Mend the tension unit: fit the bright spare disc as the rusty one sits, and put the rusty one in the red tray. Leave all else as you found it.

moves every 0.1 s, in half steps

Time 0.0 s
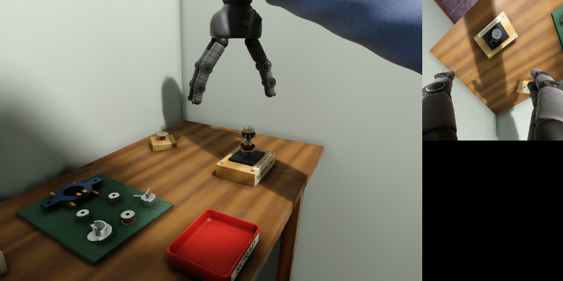C522 R513535409500600499406500467152t500408677i515590678m485590678e584513309

R499496498
hold
hold
R498498496
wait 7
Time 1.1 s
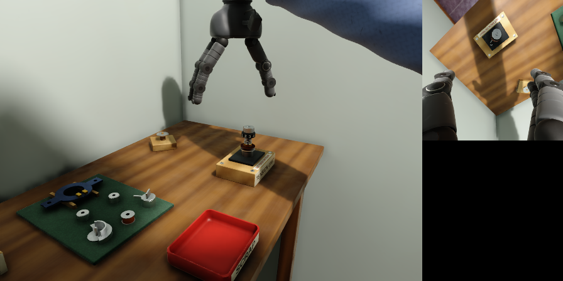C522 R513535409500600499406500467152t500408677i515590678m485590678e584513309

Re513498514
Re521498521
hold
hold
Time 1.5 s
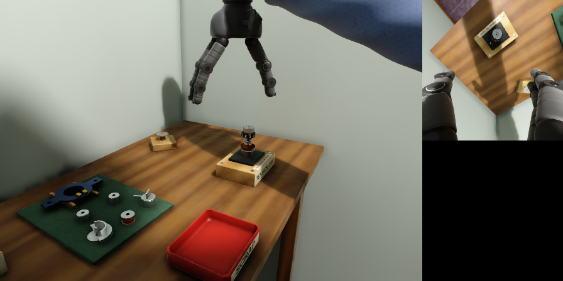C522 R513535409500600499406500467152t500408677i515590678m485590678e587513312

hold
B498502500
B490508500
B477518500
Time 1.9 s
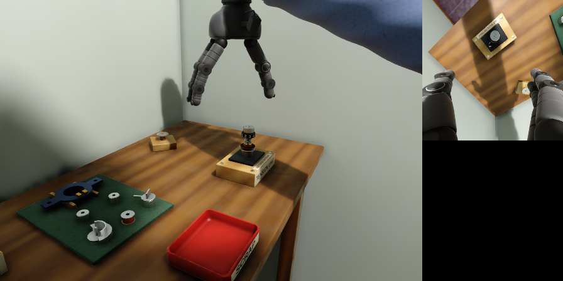C522 R512535408500600499406500467152t500408677i515590678m485590678e586513310

B466526500
B461531499
B461531499
B467526500
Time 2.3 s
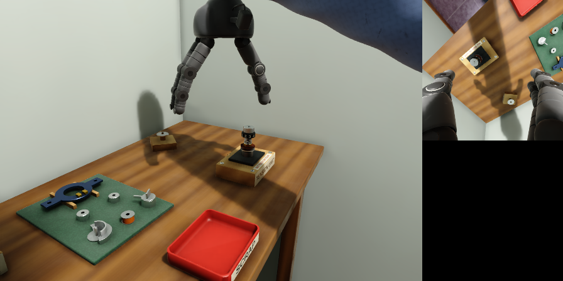C522 R505534385501600499405500467152t500408677i515590678m485590678e580514291

B478517500
hold
hold
hold
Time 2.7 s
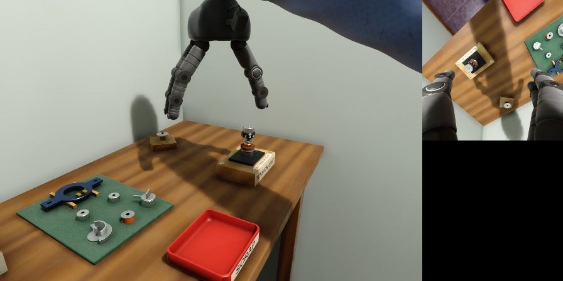C522 R504535383501600499405500467152t500408677i515590678m485590678e577513285

hold
hold
hold
hold
